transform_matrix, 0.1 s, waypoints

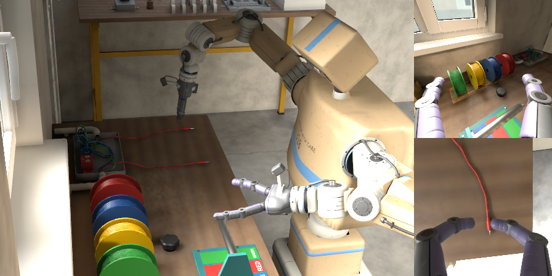R 389 -462 58, 17 -3 -98, -16 -99 1, 23, tips 0 -20 130, 0 19 131. L 409 308 249, 85 -48 -22, -49 -87 -1, 126, tips 0 75 146, 0 -74 147. Base. Camera 743 1488 1090, -20 -85 -49, -98 21 4
right matrix: 0.972 -0.162 0.170 0.389 -0.159 -0.987 -0.035 -0.462 0.173 0.007 -0.985 0.058; gripper: 0.023; thumb: 0.000 -0.020 0.130; index: 0.000 0.019 0.131
left matrix: 0.186 -0.491 0.851 0.409 -0.119 -0.871 -0.477 0.308 0.975 -0.013 -0.220 0.249; gripper: 0.126; thumb: 0.000 0.075 0.146; index: 0.000 -0.074 0.147
base: 0.000 0.000 0.000

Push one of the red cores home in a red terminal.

right matrix: 0.994 -0.113 0.000 0.363 -0.113 -0.994 -0.008 -0.481 0.001 0.008 -1.000 0.031; thumb: 0.000 -0.021 0.131
left matrix: 0.186 -0.491 0.851 0.409 -0.119 -0.871 -0.476 0.309 0.975 -0.012 -0.220 0.249
